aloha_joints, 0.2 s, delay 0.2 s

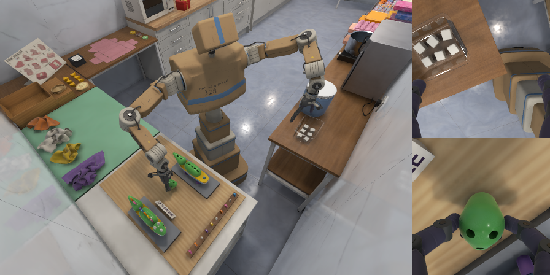R joints 100 62 -125 89 -63 4 -41, 359 -485 872, 0 0 -100, -92 39 0, 44, tips 0 -30 146, 0 31 146. L joints 123 38 -127 88 -76 26 -135, 428 357 1043, 0 0 -100, 0 -100 0, 126, tips 0 75 146, 0 -74 147. Torso joints 543. Base. Camera 921 -464 1915, -57 24 -79, 46 89 -7
[2.152, 0.658, -2.209, 1.533, -1.322, 0.451, -2.354, 1.00, 0.000, 0.075, 0.146, 0.000, -0.074, 0.147, 1.741, 1.080, -2.177, 1.551, -1.103, 0.078, -0.707, 0.35, 0.000, -0.030, 0.146, 0.000, 0.031, 0.146, 0.543, 0.000, 0.000, 0.000]

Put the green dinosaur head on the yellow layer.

[2.157, 0.666, -2.206, 1.547, -1.323, 0.446, -2.348, 1.00, 0.000, 0.075, 0.146, 0.000, -0.074, 0.147, 1.746, 1.087, -2.176, 1.563, -1.107, 0.072, -0.704, 0.23, 0.000, -0.003, 0.136, 0.000, -0.009, 0.130, 0.543, 0.050, -0.009, 0.187]
